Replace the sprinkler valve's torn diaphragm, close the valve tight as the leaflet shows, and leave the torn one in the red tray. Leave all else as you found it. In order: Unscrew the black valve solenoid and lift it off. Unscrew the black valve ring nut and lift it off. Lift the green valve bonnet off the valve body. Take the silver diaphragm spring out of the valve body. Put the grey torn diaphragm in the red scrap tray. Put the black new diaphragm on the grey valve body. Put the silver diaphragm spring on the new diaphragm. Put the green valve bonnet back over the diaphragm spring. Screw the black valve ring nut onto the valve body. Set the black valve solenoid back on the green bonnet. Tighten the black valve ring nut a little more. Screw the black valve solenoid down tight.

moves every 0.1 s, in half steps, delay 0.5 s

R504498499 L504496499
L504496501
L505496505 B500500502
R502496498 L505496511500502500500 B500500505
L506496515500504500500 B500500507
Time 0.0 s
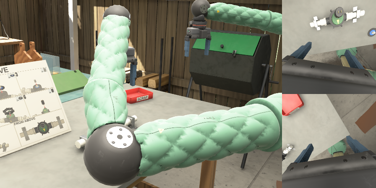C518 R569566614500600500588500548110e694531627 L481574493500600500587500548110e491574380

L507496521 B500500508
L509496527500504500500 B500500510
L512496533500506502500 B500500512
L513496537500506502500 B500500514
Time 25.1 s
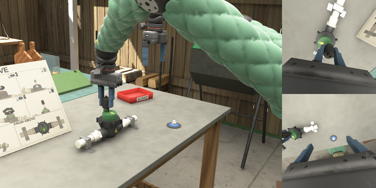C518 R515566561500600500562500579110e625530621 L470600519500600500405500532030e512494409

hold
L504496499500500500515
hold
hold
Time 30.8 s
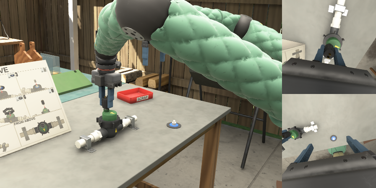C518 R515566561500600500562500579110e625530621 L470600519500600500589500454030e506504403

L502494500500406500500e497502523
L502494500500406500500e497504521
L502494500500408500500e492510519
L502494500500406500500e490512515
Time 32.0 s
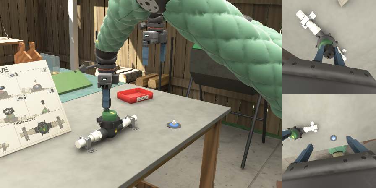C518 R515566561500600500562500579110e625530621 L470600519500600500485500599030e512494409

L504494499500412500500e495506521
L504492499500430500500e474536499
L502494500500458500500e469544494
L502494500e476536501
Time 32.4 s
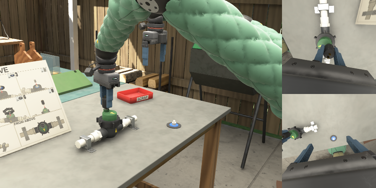C518 R515566561500600500562500579110e625530621 L470600519500600500426500567030e512494409

Le483524510
hold
hold
hold
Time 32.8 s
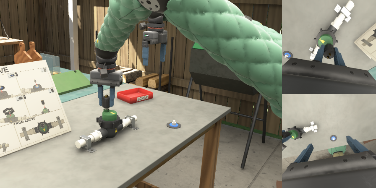C518 R515566561500600500562500579110e625530621 L470599519500600500401500514030e511496407

R493504489500508500496 L497486490
R483512478500520500500 L489478477
R472520467500544500500 L476476455
R465524462500566500500 L465480434
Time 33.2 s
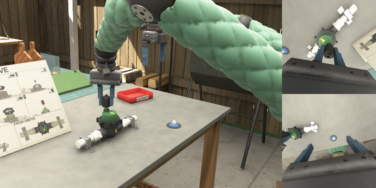C518 R515566561500600500562500579110e625530621 L470599519500600500401500511030e510498406

R467524460500578500500 L456484421
R469522464500584502500e459492465 L451488414
R470522470500588502500 L450488412
R472520469500588502500 L452490411
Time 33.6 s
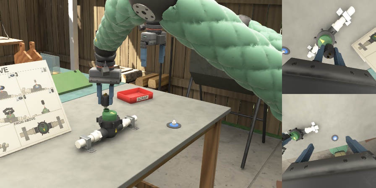C518 R512569558500600500570500571106e620530618 L468597516500600500401500511030e510498401

R474520471500588500500 L450490412e493536448
R474518471500586500500 L450492412
R474516471500588502500 L448492410
R476516473500586502500e465490462 L450490412
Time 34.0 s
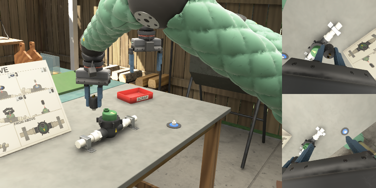C518 R505574550501600500596499528106e615528613 L459595501500600500401500511030e511500390

R476516473500588502500 L450490412
R476516473500586500500 L451488414
R477516475500586500500 L456490421
R476518473500586502500 L465492434
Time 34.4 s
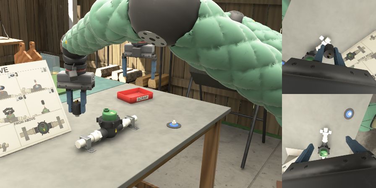C518 R498579543501600500590499456106e608525605 L447593479500600500401500511030e513507372

R476518473500588502500e462494452 L476492453
R476518471500586500500e461494448 L486494470
R474518469500584500500 L494494487
R472520469500586502500
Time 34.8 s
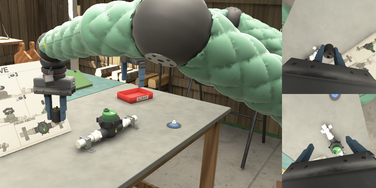C518 R493583537501600500551500414106e604521599 L437592462500600500401500511030e515512363

R469520466500588502500
R469522466500586500500
R467522464500578500500
R469522464500568500500
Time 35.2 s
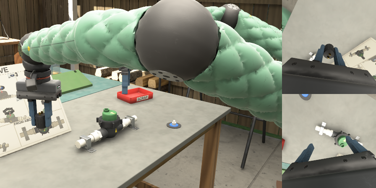C518 R486588530501600500481500402106e597517589 L431592450500600500401500511030e516515357

R476516471500546502500
R483512480500528502500
R493504493
R500500498500502500500
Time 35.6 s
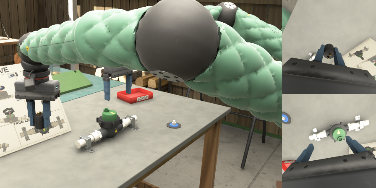C518 R479594523501600500426500433106e591516578 L430592450500600500401500511030e516515357

hold
R504496499
hold
hold
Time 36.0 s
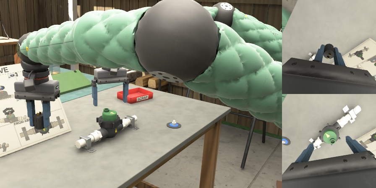C518 R474598517500600500409500459106e587517572 L430592450500600500401500511030e516515357

R504494501 L504494499
R506492501
L504494499
hold
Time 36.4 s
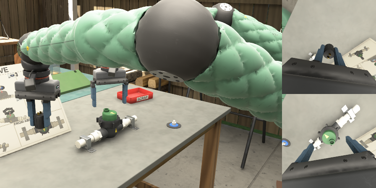C518 R473598517500600500409500459106e587517572 L430592450500600500401500511030e516515357

hold
hold
hold
hold
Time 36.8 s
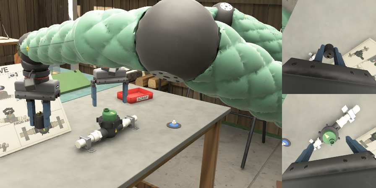C518 R474597517500600500409500459106e587517572 L430591450500600500401500511030e516515357

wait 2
R504498499
R502510500500502500500
R500526500e480526484
R500548500
R502562500
R504560501
R504544501
R504528499
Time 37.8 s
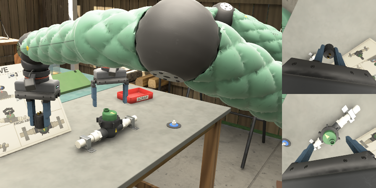C518 R474599517501600500408500460106e586518571 L430591450500600500401500511030e516515357

R504518499
R502508500
hold
hold
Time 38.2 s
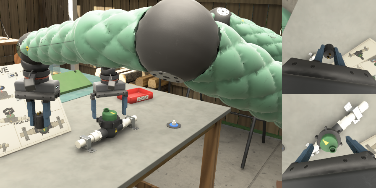C518 R473612517501600500408500460106e584523572 L430592450500600500401500511030e516515357

R504496501500500500460
hold
hold
hold
